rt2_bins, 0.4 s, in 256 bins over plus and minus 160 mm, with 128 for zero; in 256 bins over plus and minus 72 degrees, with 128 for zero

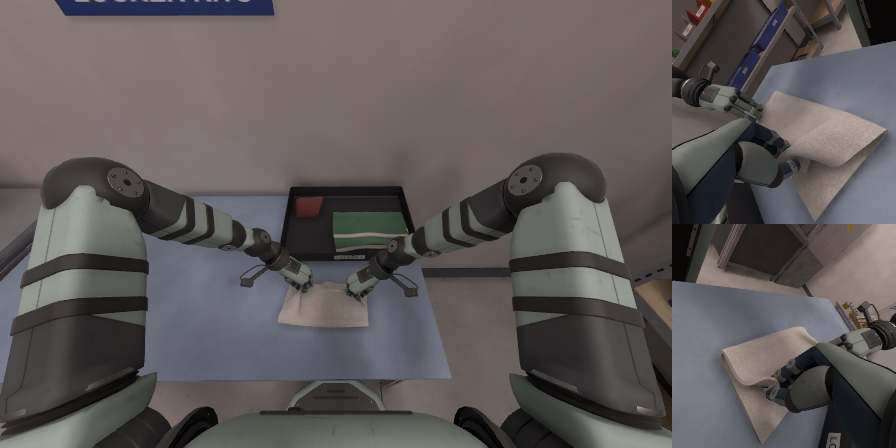R 384 -64 845, -1 1 -100, -26 96 1, 2, tips 12 29 105, 19 40 105, 3 46 105, -11 38 102. L 409 103 846, 0 0 -100, 26 97 0, 3, tips 14 -33 103, 18 -50 106, 3 -47 105, -11 -43 102. Base. Head 0 50. Camera 132 0 1468, 64 0 -77, 0 -100 0

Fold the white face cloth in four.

0 133 128 121 128 128 128 255 128 128 128 128 128 128 128 128 128 128 128 128 134 128 120 128 128 128 255 128 128 128 128 128 128 128 128 128 128 128 128 128 128 128 128 128
